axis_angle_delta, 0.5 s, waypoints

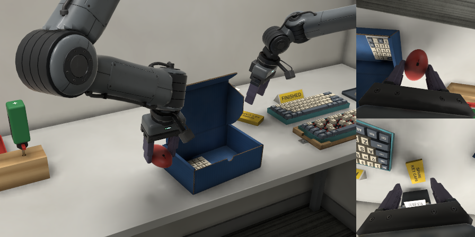R 274 -289 894, 22 9 -97, -38 92 0, 75. L 105 192 919, 23 -4 -97, 13 99 -1, 54. Base. Camera -701 687 1518, 73 -50 -47, -56 -83 1

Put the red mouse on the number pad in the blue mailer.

right position: 0.0 0.0 0.0
left position: -3.5 -9.2 0.0; rotation: 0.07 -0.01 1.00 6.1; gripper: 4.9
base: 0.0 0.0 0.0
